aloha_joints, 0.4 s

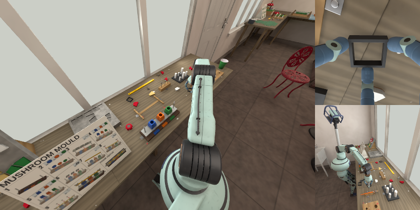R joints 60 67 46 6 63 -144, 323 -605 43, 0 -1 -100, 16 99 -1, 49, tips 0 -35 147, 31 19 147, -23 13 147. Torso joints 298. Base. Camera 24 155 725, 44 -45 -78, -72 -70 0
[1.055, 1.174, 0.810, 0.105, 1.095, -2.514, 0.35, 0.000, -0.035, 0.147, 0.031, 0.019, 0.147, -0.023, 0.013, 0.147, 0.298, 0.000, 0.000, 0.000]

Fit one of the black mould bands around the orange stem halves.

[1.017, 0.869, 1.210, 0.106, 1.000, -2.423, 0.23, 0.000, -0.029, 0.146, 0.023, 0.014, 0.146, -0.016, 0.010, 0.145, 0.298, 0.000, 0.000, 0.000]
